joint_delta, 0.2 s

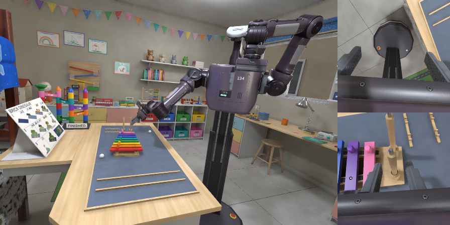R joints 39 30 139 103 -2 -89 -94, -26 -690 110, 34 -62 -71, -87 -49 1, 40. L joints 164 13 -124 110 -50 63 -173, 374 26 472, 0 0 -100, 0 -100 0, 110. Torso joints 781. Base. Camera 1135 -108 484, -95 -24 -20, -26 96 10

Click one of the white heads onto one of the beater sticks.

R502499498522499479500500 B500500500
